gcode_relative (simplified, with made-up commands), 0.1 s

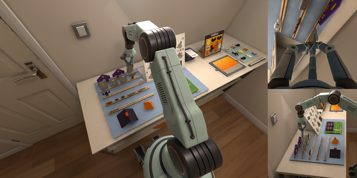R 634 -85 144, 4 0 -100, 100 0 4, 0, tips 0 -9 146, 5 4 146, -5 4 146. Base. Camera 38 178 709, 51 -26 -82, -45 -89 0

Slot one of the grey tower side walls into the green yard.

G91 G1 X-11.5 Y-2.4 Z18.1 A0.0 B0.0 C2.3 S36.6
